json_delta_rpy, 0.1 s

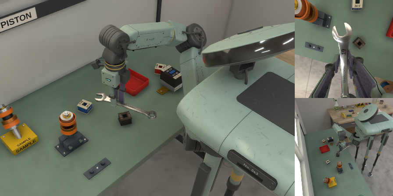R 504 133 191, 0 0 -100, 32 -95 0, 21. Base. Camera -133 660 978, 50 -53 -69, -70 -71 4

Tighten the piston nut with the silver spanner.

{"arm": {"position": {"x": -3.4, "y": 11.8, "z": 2.5}, "rotation": {"roll": 0.3, "pitch": -0.2, "yaw": 3.8}, "grip": 0.08}}
